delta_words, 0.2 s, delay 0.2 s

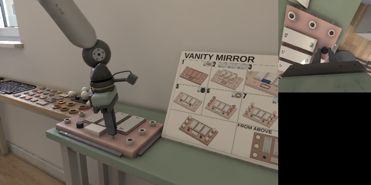R -84 285 553, 14 99 -1, -9 0 -100, 23. Base. Camera 1061, 0 30 95, 100 1 0

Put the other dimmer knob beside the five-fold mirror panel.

R down 14 close 23 B500500500
